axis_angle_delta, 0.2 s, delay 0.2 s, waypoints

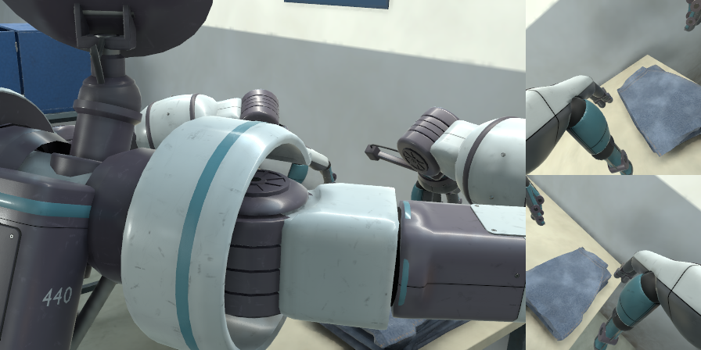R 615 -317 292, 5 -1 -100, 98 -18 5, 119, tips 22 -14 152, 30 130 154, 6 130 155. L 721 -37 264, 4 -3 -100, -88 48 -5, 119, tips 21 14 152, 30 -130 153, 6 -130 154. Base. Camera -403 -426 733, 86 39 -32, 42 -91 3

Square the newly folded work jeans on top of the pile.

right position: 0.0 -0.1 0.1; rotation: 0.13 0.87 -0.48 0.3; thumb: 0.0 0.0 0.1; index: 0.0 -0.1 0.1; middle: 0.0 -0.1 0.0
left position: 0.1 0.1 0.1; rotation: 0.91 0.10 0.39 0.1; thumb: 0.0 0.0 0.0; index: 0.0 0.0 0.0; middle: 0.0 0.0 0.0
base: 0.0 0.0 0.0
